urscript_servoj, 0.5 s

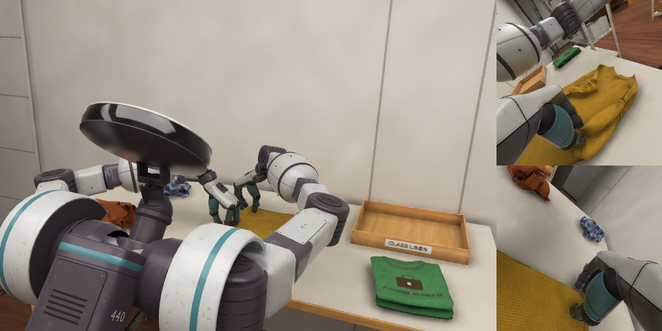R joints 123 9 -77 54 92 -61 -38, 975 132 825, 17 -5 -98, 25 97 0, 33, tips 21 31 153, 30 84 155, 6 85 155. L joints 119 48 -76 99 110 -70 -44, 740 120 829, 0 0 -100, 1 100 0, 0, tips 20 -45 154, 27 -64 155, 6 -62 155. Torso joints 234. Base. Camera -501 -500 1487, 88 38 -30, 40 -91 3
servoj([2.1516, 0.1571, -1.3517, 0.9362, 1.6089, -1.0561, -0.6650]) # right
rq_move(184) # right
set_thumb([0.021, 0.031, 0.153]) # right
set_index([0.030, 0.084, 0.155]) # right
set_middle([0.006, 0.085, 0.155]) # right
servoj([2.0809, 0.8426, -1.3270, 1.7270, 1.9143, -1.2224, -0.7641]) # left
rq_move(255) # left
set_thumb([0.020, -0.045, 0.154]) # left
set_index([0.027, -0.064, 0.155]) # left
set_middle([0.006, -0.062, 0.155]) # left
set_torso([0.234])
set_base([0.000, 0.000, 0.0000])

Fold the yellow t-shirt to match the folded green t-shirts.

servoj([2.1441, 0.1532, -1.3499, 0.9250, 1.6077, -1.0525, -0.6753]) # right
set_thumb([0.022, 0.032, 0.153]) # right
set_middle([0.006, 0.084, 0.155]) # right
servoj([2.0805, 0.8418, -1.3272, 1.7251, 1.9144, -1.2225, -0.7650]) # left
set_thumb([0.023, -0.068, 0.146]) # left
set_index([0.028, -0.048, 0.149]) # left
set_middle([0.006, -0.055, 0.151]) # left
